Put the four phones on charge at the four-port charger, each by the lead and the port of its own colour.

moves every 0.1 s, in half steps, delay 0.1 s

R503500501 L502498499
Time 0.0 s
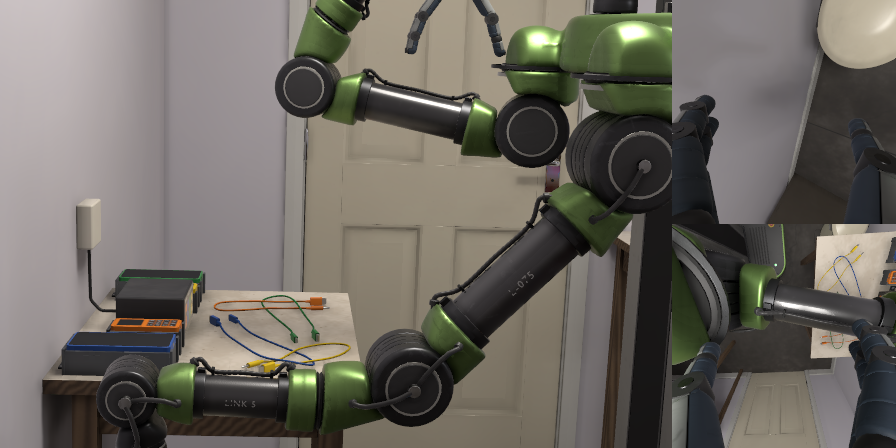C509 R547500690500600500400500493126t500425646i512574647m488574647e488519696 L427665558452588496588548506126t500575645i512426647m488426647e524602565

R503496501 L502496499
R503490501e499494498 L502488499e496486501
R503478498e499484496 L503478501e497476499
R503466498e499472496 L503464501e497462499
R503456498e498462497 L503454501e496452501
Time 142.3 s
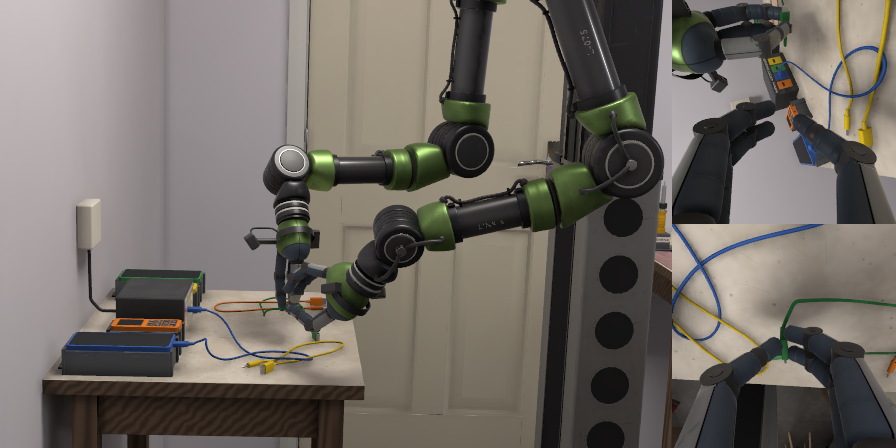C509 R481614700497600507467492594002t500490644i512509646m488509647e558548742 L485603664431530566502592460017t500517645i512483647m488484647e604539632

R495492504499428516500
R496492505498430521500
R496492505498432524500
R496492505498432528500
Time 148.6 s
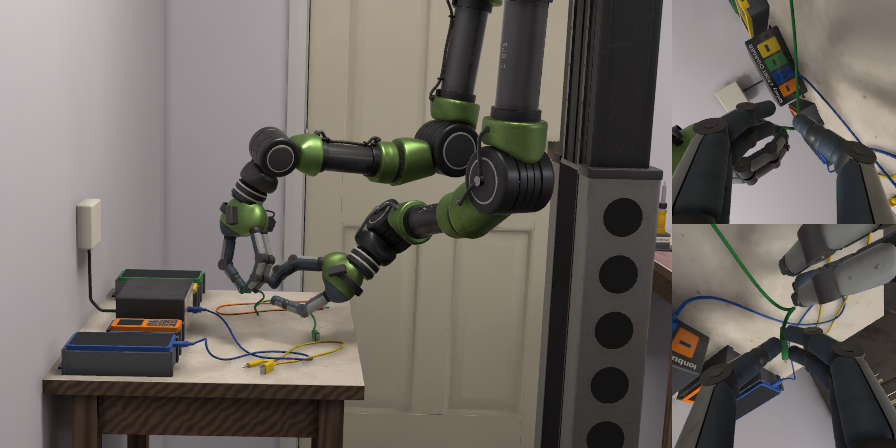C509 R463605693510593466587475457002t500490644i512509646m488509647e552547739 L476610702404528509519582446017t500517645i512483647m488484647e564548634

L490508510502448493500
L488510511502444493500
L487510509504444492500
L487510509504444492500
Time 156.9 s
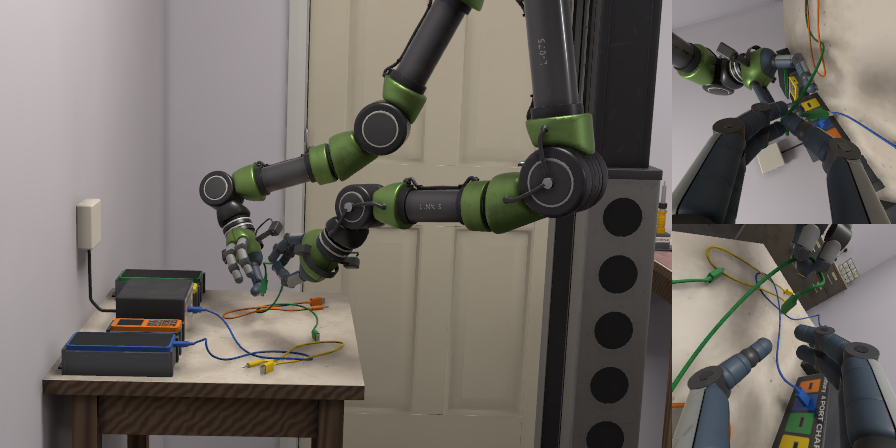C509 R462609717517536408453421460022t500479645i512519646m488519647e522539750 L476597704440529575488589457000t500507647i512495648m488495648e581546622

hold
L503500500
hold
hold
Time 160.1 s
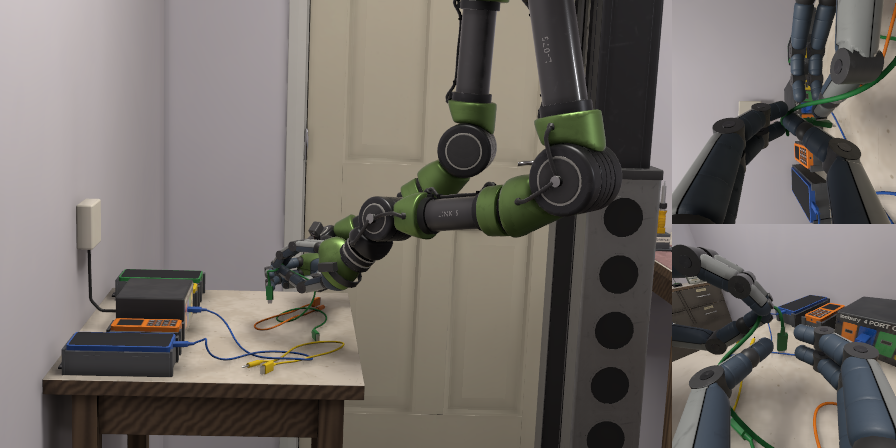C509 R476607707440507420420503560020t500481645i512518646m488518646e562548743 L478597699418517555514598490000t500507647i512495648m488495648e584545617

R484510485478474501500
R486504481486480501500
R489500478
R493498480
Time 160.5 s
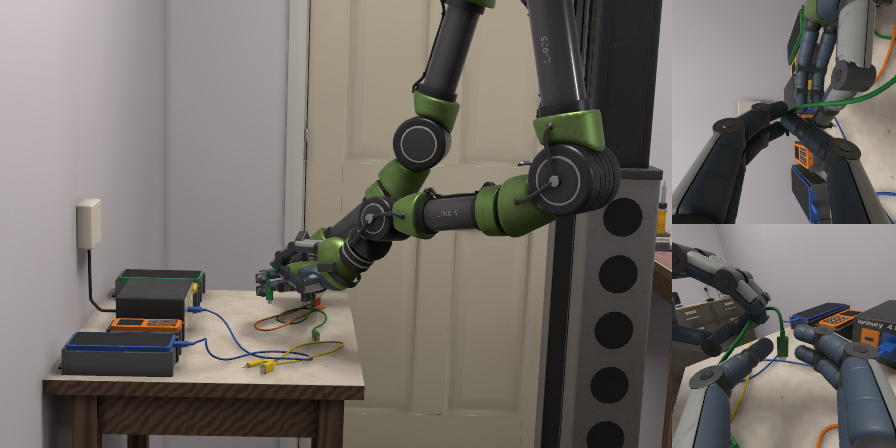C509 R473608704452497413413508548020t500481645i512518646m488518646e541546748 L478597699418518555515598490000t500507647i512495648m488495648e584545617

R497498485
R499498491500500500500
hold
hold
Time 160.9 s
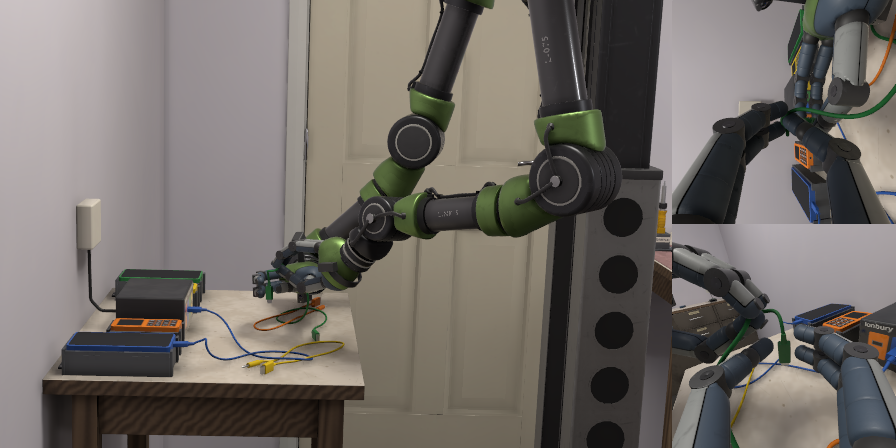C509 R473608701452497412412508547020t500481645i512518646m488518646e538545748 L478597699418517555514598490000t500507647i512495648m488495648e584544616

hold
Rt500503499i500498499m500498499
Rt500503500i500497500m500497500
Rt500504500i500496500m500496500
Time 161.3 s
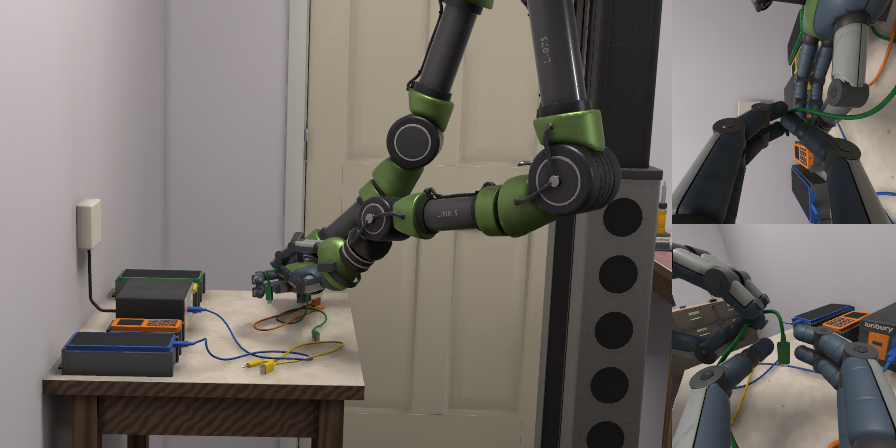C509 R472608701452497412412508547018t500482645i512517646m488517646e538545748 L478597699418517555515598490000t500507647i512495648m488495648e584545617

Rt500504501i500497501m500496501
Rt500504500i500496500m500496500
Rt500505500i500496500m500495500
Rt500503500i500495500m500495500
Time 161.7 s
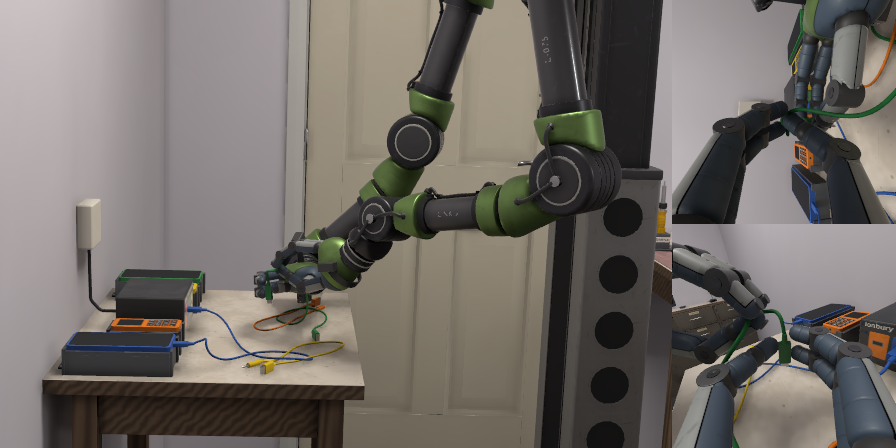C509 R472608701452497412412508547010t500486646i512513646m488513647e538545748 L478597699418517555514598490000t500507647i512495648m488495648e584545616

Rt500499500i500496500m500499500
Rt500500499i500498500m500500499
Rt500506498i500498499m500495498
Rt500511496i500495498m500492497
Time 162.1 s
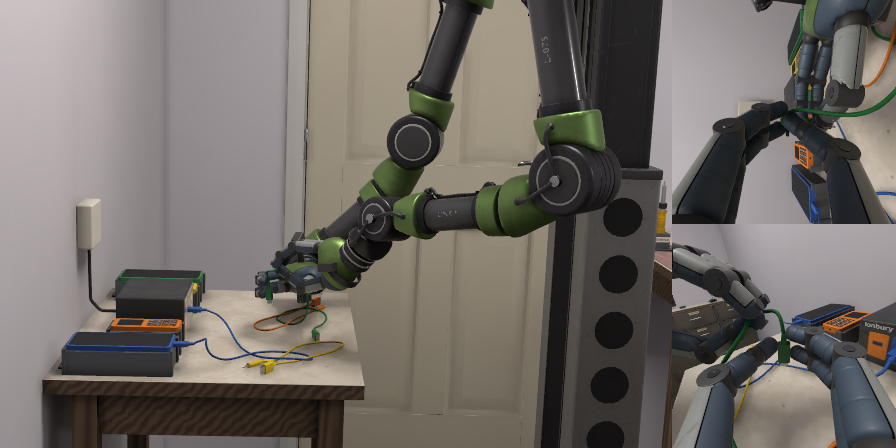C509 R472608701452497412412508547008t500486646i512510647m488512647e538545748 L478597699418517555514598490000t500507647i512495648m488495648e584545616

Rt500513495i500493497m500489496
Rt500512495
hold
hold
Rt500516493i500489495m500486495 Lt500494497i500505497m500504498
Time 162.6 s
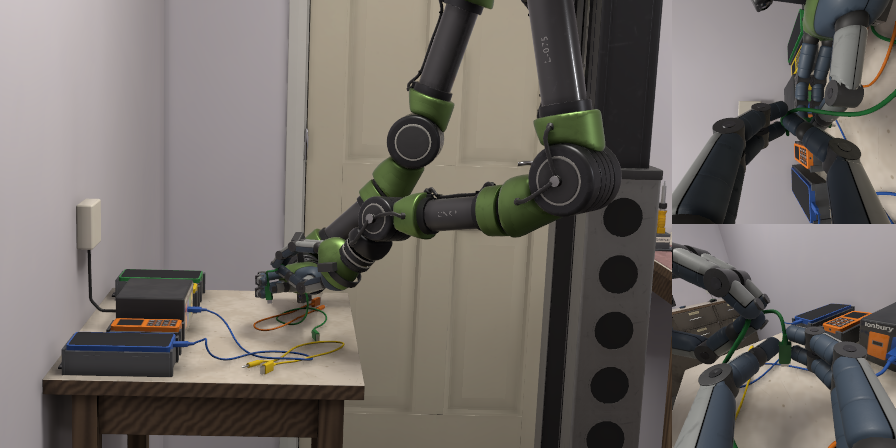C509 R472608701452497412412508547006t500488645i512510646m488512647e538545748 L478597699418517555514598490000t500507647i512495648m488495648e584545616

Rt500517492i500488495m500485494 Lt500499498i500500498m500499498
Lt500505499i500494499m500494499
Rt500517492 Lt500507499i500492499m500492499
Lt500508500i500492499m500492500
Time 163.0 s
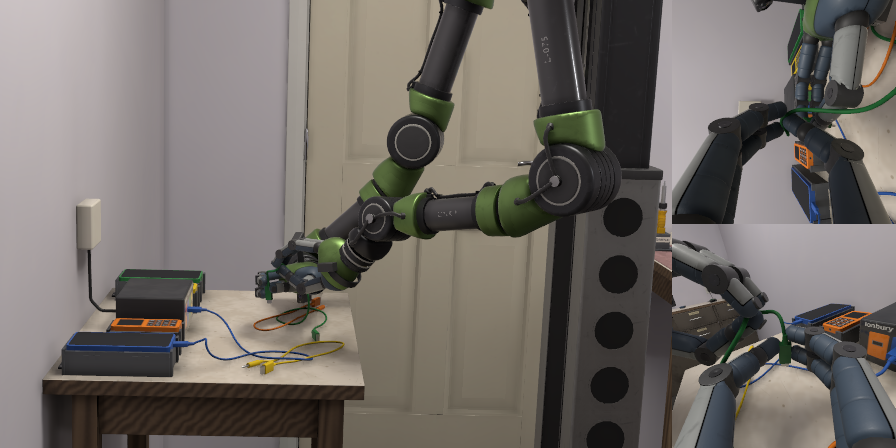C509 R472608701452497412412508547005t500489645i512510646m488512647e538545748 L478597699418517555514598490000t500509645i512493647m488492646e584545616

Lt500504500i500495500m500496500
Lt500501500i500498500
hold
L503498498
L506498495
L513498491t500503500i500497500m500497500
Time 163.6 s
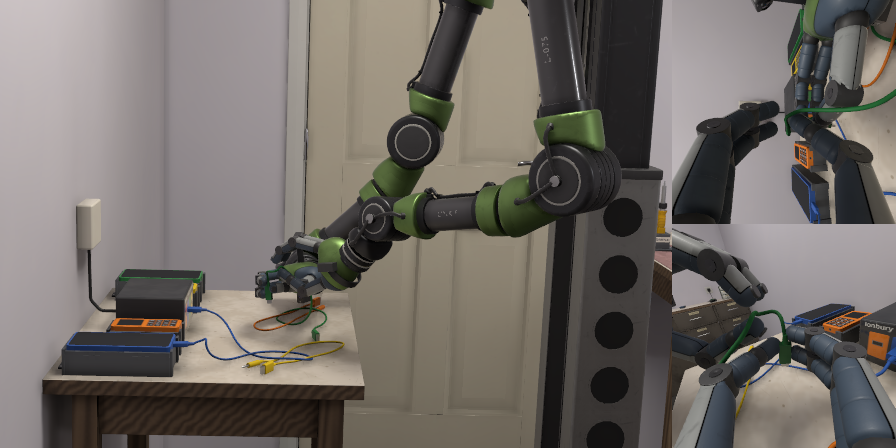C509 R472608701452497412412508547005t500489645i512510646m488512647e538545748 L478597699418517555514598490010t500515645i512487646m488487646e584544616

L522498486
L530496480
L540494476
R499498506505498504500 L535496467497502502500
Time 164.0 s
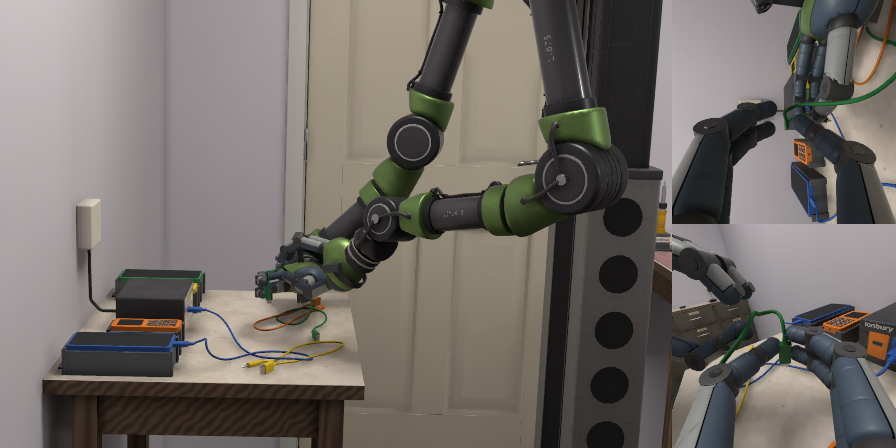C509 R472608701452497412412508547005t500489645i512510646m488512647e538545748 L481597697418517555515598490016t500517645i512484646m488484646e586544614

R496494518514494512500 L519500459492506503500
R490494534525486521500 L501504440485512503500
R486496555538478532500 L487510421476518505500
R479500570548472539500 L481512403470522507500
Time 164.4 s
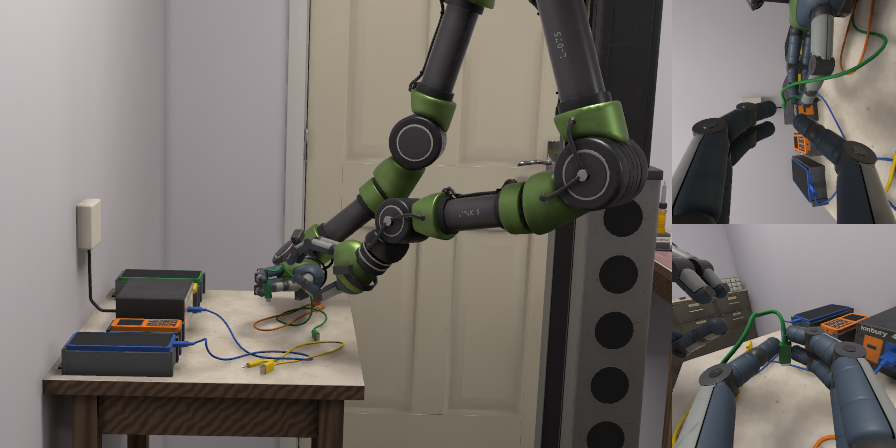C509 R472607704456500410410500544005t500489645i512510646m488512647e539545748 L485597690420519557513598486016t500517645i512484646m488484646e592541612

R477504577552470544500 L479514394467524509500
R477504577553468545500 L482512401470524510500
R480504574552466544500 L485510419475520506500
R479504573552464544500 L492506444484514505500
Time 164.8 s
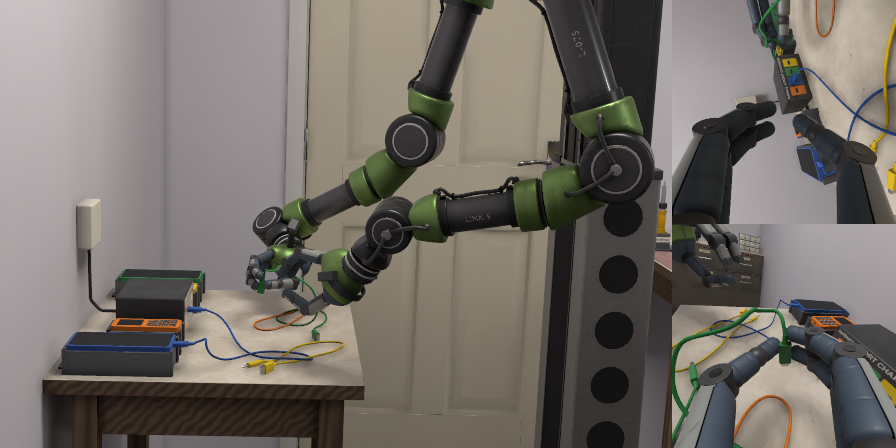C509 R468608716469517406408468524005t500489645i512510646m488512647e538545751 L481600674427526563506595468016t500517645i512484646m488484646e600540624

R479504573551464542500 L498504470
R479504570551462542500 L501500487
R482504570551462542500
R482504570549460541500
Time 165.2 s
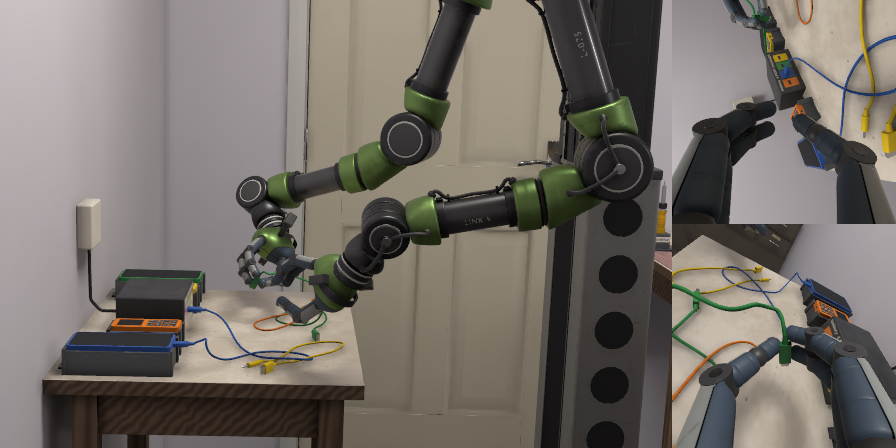C509 R465610728482539410418443492005t500489645i512510646m488512647e536544752 L480601667431529566502592461016t500517645i512484646m488484646e600541630

R481504569551458539500
R481504569552458537500
R481504566553456535500
R482504567554456533500
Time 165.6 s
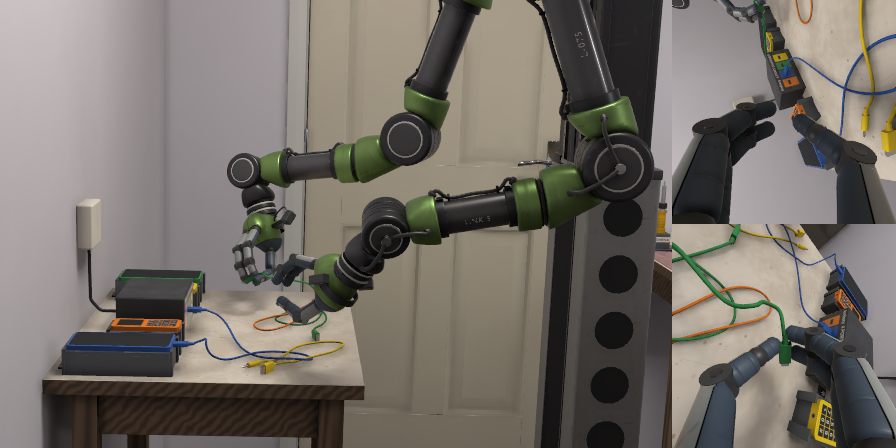C509 R461611741491561421440433455005t500489645i512510646m488512647e536544752 L480601667430529566502592461016t500517645i512484646m488484646e600541630

R482504567554456530500 L502500499
R481504566553456528500
R481504566554456527500
R481504566558454525500
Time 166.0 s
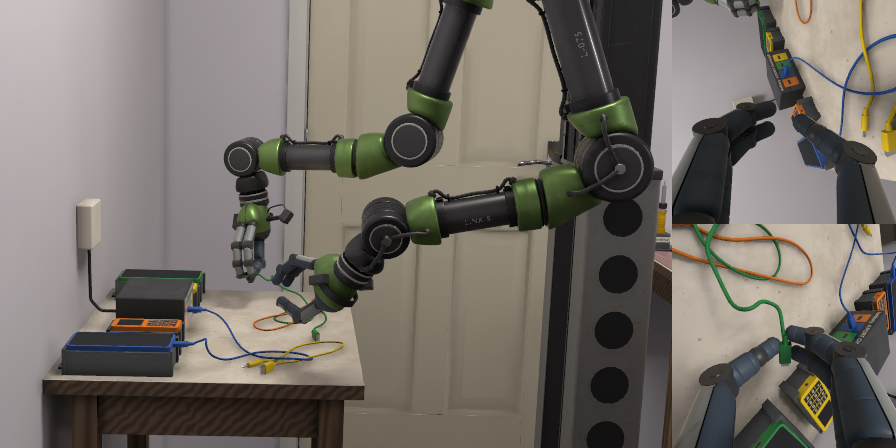C509 R458613753496581442468444424005t500489645i512510646m488512647e537545750 L480601667430529566502592461016t500517645i512484646m488484646e600541630

R481506566558456522500
R479508563559456519500
R476514559558460515500
R472518550548466512500
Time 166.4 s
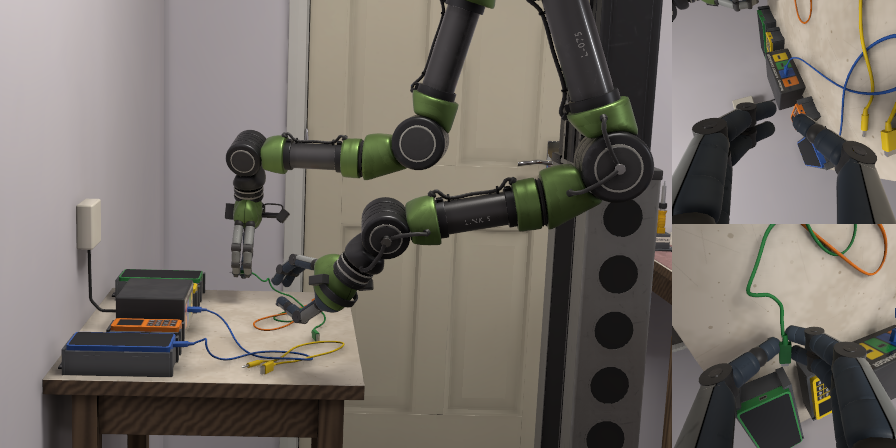C509 R454614765496596471497471404005t500489645i512510646m488512647e540546748 L480601666430529566502592461016t500517645i512484646m488484646e600541630

R470524537533478508500
R472522523
R478518511
R486510505
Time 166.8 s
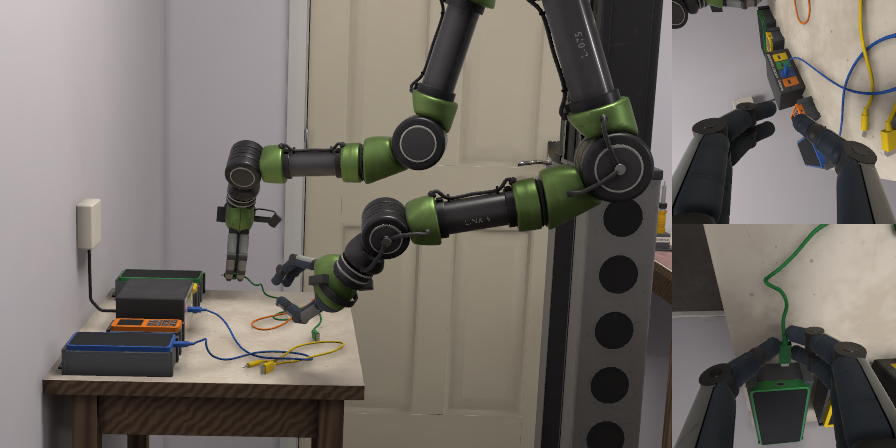C509 R449618773494599492513493401005t500489645i512510646m488512647e539545747 L480601666430529566502592461016t500517645i512484646m488484646e600541630

R496504501
hold
hold
hold
